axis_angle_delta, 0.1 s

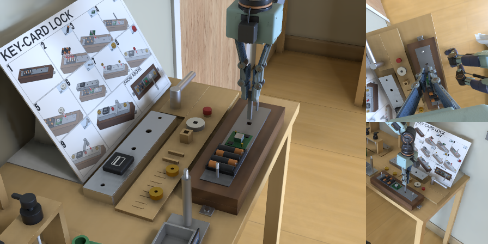R 353 -319 128, 0 0 -100, -98 20 0, 8. Base. Camera 282 591 668, 19 -80 -56, -98 -21 -3

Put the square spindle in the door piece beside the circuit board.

position: 0.0 0.0 -0.5; rotation: -0.65 0.75 0.07 0.1; gripper: 0.0
